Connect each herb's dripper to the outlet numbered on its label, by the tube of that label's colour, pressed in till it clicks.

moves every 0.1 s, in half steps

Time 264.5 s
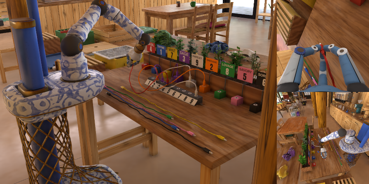C522 R481652741458577549550564442007t500486645i508505645m490505645e443554706

hold
R503496503499496498500
R505490506495490497500
R508482512491484492500
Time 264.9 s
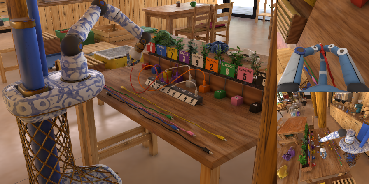C522 R482651742457579545554562443007t500486645i508505645m490505645e443554706

R512476516490478488500
R513472521488474486500m531486476
R514470522490470485500
R516472521488468484500
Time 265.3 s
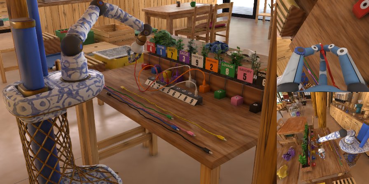C522 R485646745458585531568552449007t500486645i508505645m491506646e441554707

R514474522490468482500
R515476524490468482500e491518513
R515478524493466482500
R515482524494466481500
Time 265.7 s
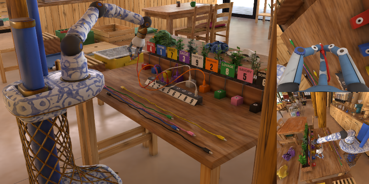C522 R489640750465593514587538467007t500486645i508505645m491506646e439558709

R514482522494468481500
R512482524496468480500
R514484522496468480500t500521487i472484477m529483476
R514484522499468480500
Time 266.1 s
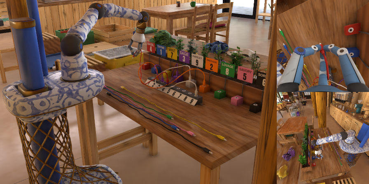C522 R492637755477597503596524488007t500486645i508504645m490505645e438560711

R514486522499468480500
R514486522500466479500
R514486522501466480500
R514486522504468480500
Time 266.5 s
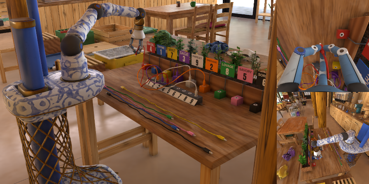C522 R495634759491600500599509512007t500486645i508504645m490505645e436560712

R514486522504468480500e478502506
R514488519504468480500
R513490521507468481500
R516490521507468481500
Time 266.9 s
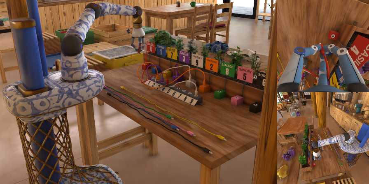C522 R499632764504600503594495535007t500486645i508504645m490505645e432560713

R517492522507466481500
R519504526508468482500
R522520529511472482500
R525542529509478487500
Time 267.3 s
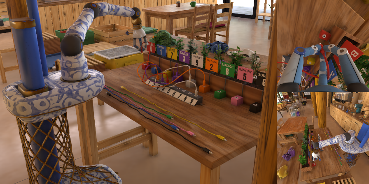C522 R504634770515598512582481554007t500486645i508504645m490505645e430559713

R525564526508488491500t500525484i469483472m532482471
R521570519506498492500t500528481i466481467m535480466
R515558514505502493500t500530478i464479462m538479461
R509536508503500495500
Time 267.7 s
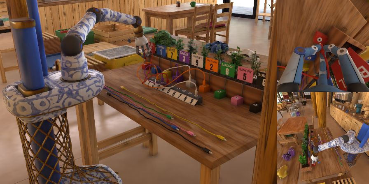C522 R507646774519597515580475555006t500487645i508504645m490505645e433567715

R505516503503500497500t500528480i466481466m536480465e495512504
Rt500523486i471483475m531482474
R499500498t500521487i473484477m529483476
hold
Rt500521487
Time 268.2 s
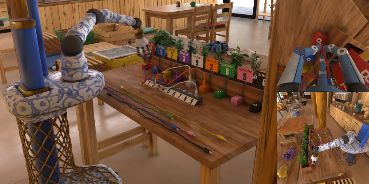C522 R508648774521596516579474555007t500486645i508504645m490505645e432568716

hold
R498502501
R496508501498500501500
R496514501
R498514501
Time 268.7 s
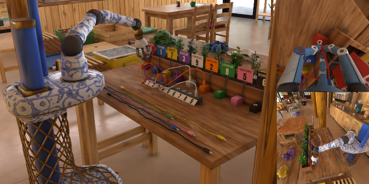C522 R508651774520597516579475555007t500486645i508504645m490505645e432569716

R500512500
R502510499
R503508497
R503508500
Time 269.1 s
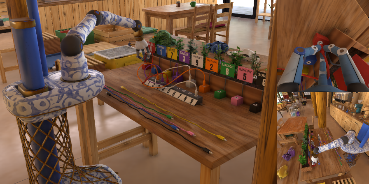C522 R508653774520597516579475555007t500486645i508504645m490505645e433570716

R502508499
R500510500
R500510500
R500512500t500523486i471484475m531483474
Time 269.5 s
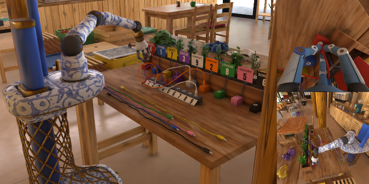C522 R508654774520597516579474555006t500486645i508504645m490505645e433571716

R500512500t500526483i468482470m534481469
Rt500529480i465480465m536479464
R500510500t500530479i464479463m538478462
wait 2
R500514500
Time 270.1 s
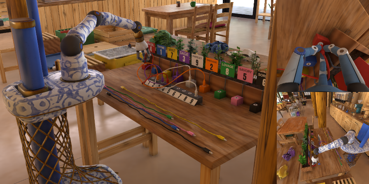C522 R508655774520597516579474555006t500487644i508505645m491506645e433571716

R497518500
R497518500
R499520498
R499524498
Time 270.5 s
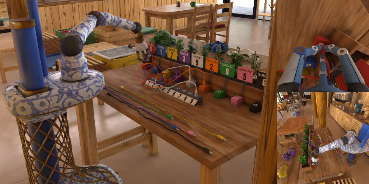C522 R508656774521596516579474555006t500488644i508505645m491506645e433572716

R499528498
R497532500
R497534500
R499532498
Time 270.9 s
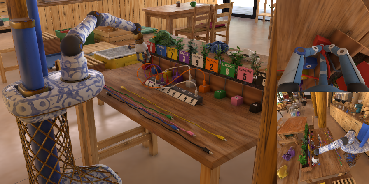C522 R508657774521596517579473555006t500488643i508506645m491507645e433572717

hold
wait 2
R497518500
R500508500
R501500502
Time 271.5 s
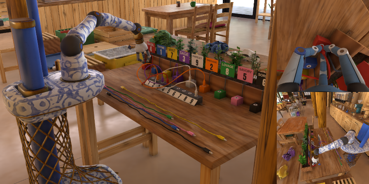C522 R508657774521597516579474555006t500488643i508506645m491507645e433572716

R501494502
R500492500
Rt500527481i466480466m536479465
Ri465480465m536479464
Rt500529479i464479462m537478461
Rt500528480i464479464m537478463
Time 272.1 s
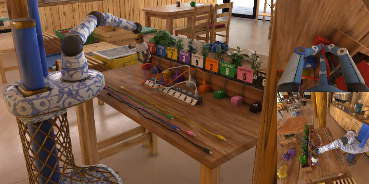C522 R508657774520597516579475555006t500487644i508505645m491506645e434572716

Rt500517488i476486478m526485477
Rt500493499i503502497m499500496
Rt500475502i524514502m477513501
R497494500t500472502i528517502m473516501
Rt500477503i526515503m471517502
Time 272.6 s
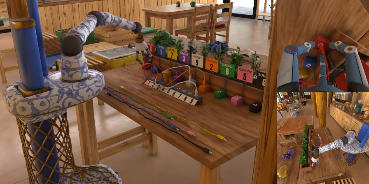C522 R508656774520597516579474555052t500463646i529516646m472516646e433572716

Rt500492501i512507501m479513500
Ri503502500m486509499
hold
R502500499m496503499
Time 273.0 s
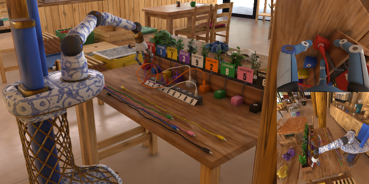C522 R508656774520597516579475555072t500459647i536520647m456524646e433572716

R502496499m500502500
R497476497497500503500m502501500
R491450492494500505500m503501501e493482495
R475428480491498513500m504499501
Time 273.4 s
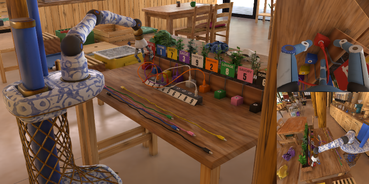C522 R507651773519597514580477555071t500459647i536520647m458525646e433570716

R458412470486498520500m505498501
R454394466483500523500m505498500
R457384463483498523500m505497500
R480384446487486516500e506444474
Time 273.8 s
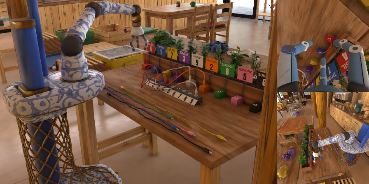C522 R497627765503600503581496559066t500459647i536520647m464522646e433558712

R505394427492474509500
R526424401494466505500m500499500
R538458382495462504500m500499500
R545490371497462503500e503446461
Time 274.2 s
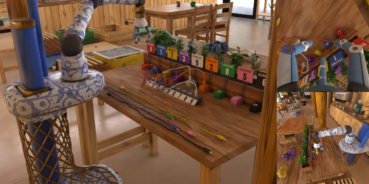C522 R503613744499600501564500577066t500459647i536520647m465520647e433544704

R543512370497464500500e505456464
R542522368497466500500e511462464
R542524366497466500500e521466463
R544524367497468500500e528472462
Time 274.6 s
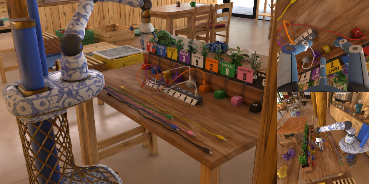C522 R512618716499600501543500590065t500459647i536520647m465520647e435536696

R542524368497468500500e533478461
R542524368497468500500e538482462
R543524370497468500500
R543524370497468500500
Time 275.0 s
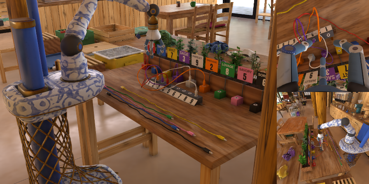C522 R520623689499600500521501598065t500459647i536520647m465520647e444531687

R542524371497468500500
R542524371497468497500e551500458
R540524372499468498500e553506460
R542524371499468498500e557510453
